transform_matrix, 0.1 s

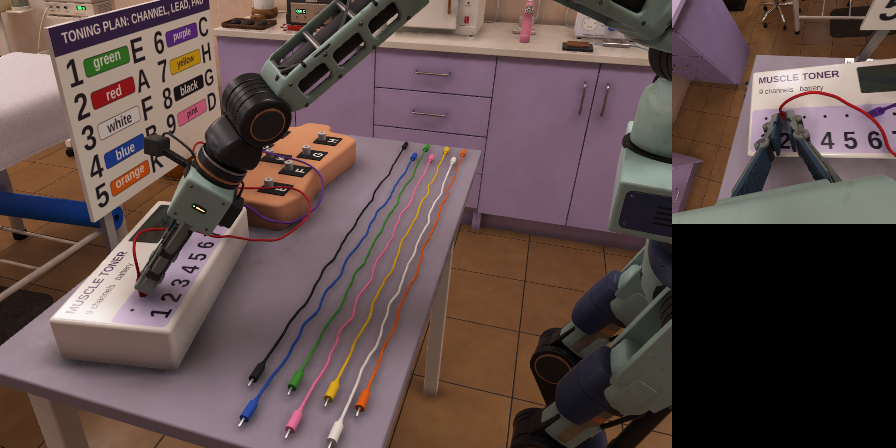R 649 491 101, 49 29 -82, 49 -87 -1, 11. Base. Camera 133 965 549, 38 -78 -49, -90 -44 -1
matrix: 0.716 0.494 0.494 0.649 0.401 -0.869 0.289 0.491 0.572 -0.009 -0.820 0.101; gripper: 0.011
base: 0.000 0.000 0.000

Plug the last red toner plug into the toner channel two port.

matrix: 0.715 0.494 0.494 0.648 0.401 -0.869 0.289 0.491 0.572 -0.009 -0.820 0.101; gripper: 0.026
